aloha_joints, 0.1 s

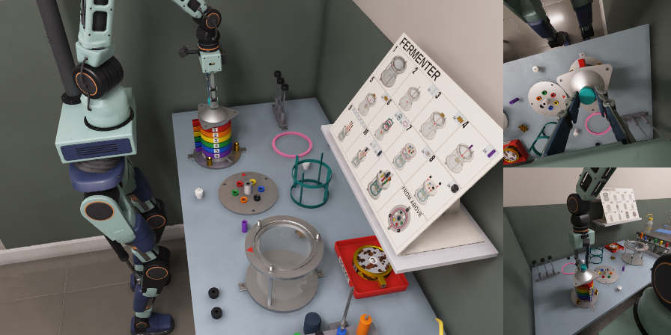R joints 36 10 51 131 -12 43 23, 361 66 241, 0 -1 -100, -1 100 -1, 34. Torso joints 430. Base. Camera 235 -1204 1065, 15 73 -67, 98 -20 0
[0.624, 0.181, 0.883, 2.289, -0.217, 0.747, 0.398, 0.25, 0.430, 0.000, 0.000, 0.000]

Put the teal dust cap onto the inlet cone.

[0.626, 0.177, 0.884, 2.286, -0.212, 0.752, 0.393, 0.00, 0.431, 0.000, 0.000, 0.000]
